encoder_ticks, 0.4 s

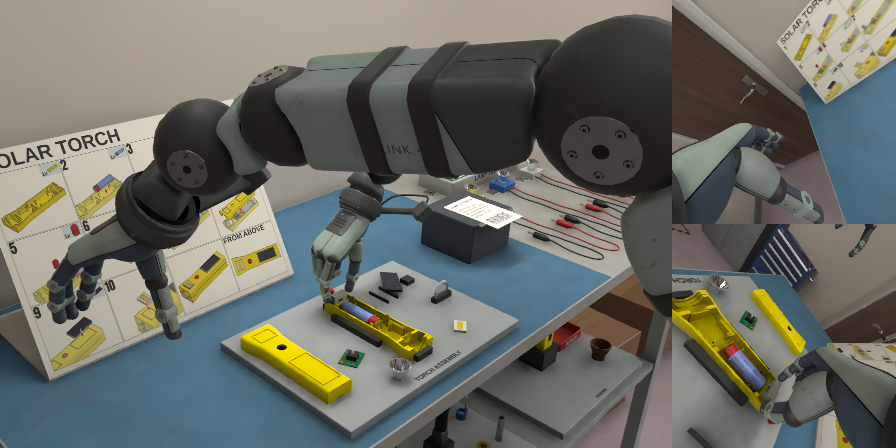R joints 118 32 24 71 -2 -45 -84, 597 -233 47, 0 0 -100, 38 92 0, 20, tips 13 17 105, 12 62 106, 6 37 57, -8 35 50. L joints 147 10 17 80 22 -29 -14, 633 202 242, 0 0 -100, -100 0 0, 81, tips 13 10 103, 18 -89 104, 3 -89 105, -11 -90 102. Torso joints 657. Base. Camera 258 658 602, 33 -84 -43, -93 -38 3
3388,2407,2317,2858,2021,1541,1092,20,13,17,105,12,62,106,6,37,57,-8,35,50,3718,2160,2236,2958,2294,1721,1885,81,13,10,103,18,-89,104,3,-89,105,-11,-90,102,657,0,0,2048

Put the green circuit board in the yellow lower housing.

3428,2395,2311,2892,2024,1527,1088,16,13,21,105,12,57,106,6,37,62,-8,34,55,3718,2160,2236,2958,2294,1721,1885,81,13,10,103,18,-89,104,3,-89,105,-11,-90,102,657,0,0,2048
